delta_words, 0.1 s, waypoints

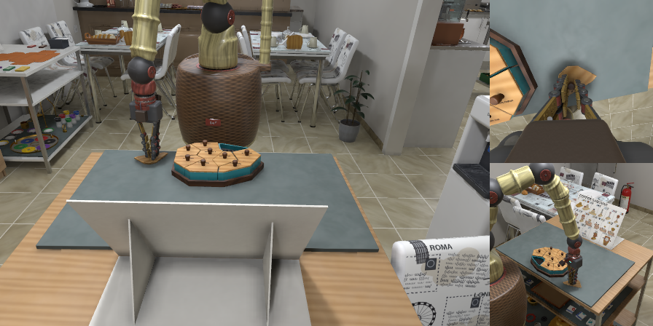R -302 556 1064, 0 100 0, -98 0 17, 13. Base. Camera 599, 1 48 87, 100 -3 0

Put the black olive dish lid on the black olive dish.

R right 5 up 15 tipaway 0 close 13 B501500500
